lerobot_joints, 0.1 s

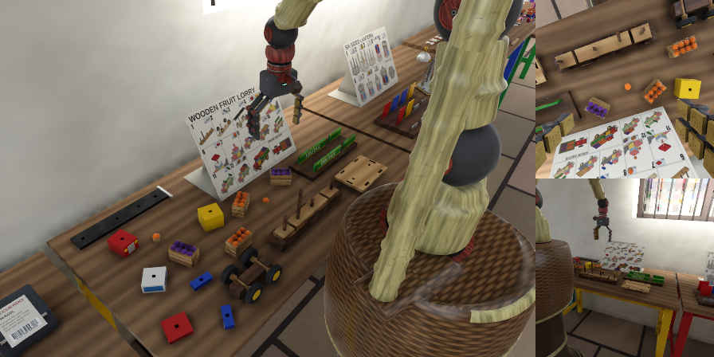R joints -2 13 25 105 0 36 2, 539 22 292, 0 0 -100, 0 100 0, 132. Torso joints 383. Base. Camera -234 594 871, 64 -46 -62, -55 -83 4
{"j1.pos": -2.0, "j2.pos": 13.4, "j3.pos": 25.4, "j4.pos": 104.6, "j5.pos": 0.0, "j6.pos": 36.4, "j7.pos": 2.0, "grip.pos": 100, "t1.pos": 383.1, "forward.pos": 0.0, "left.pos": 0.0, "turn_left.pos": 0.0}

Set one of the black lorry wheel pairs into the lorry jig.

{"j1.pos": -1.8, "j2.pos": 13.4, "j3.pos": 25.4, "j4.pos": 104.6, "j5.pos": 0.2, "j6.pos": 36.4, "j7.pos": 1.7, "grip.pos": 100, "t1.pos": 383.1, "forward.pos": 2.5, "left.pos": 21.2, "turn_left.pos": 0.0}
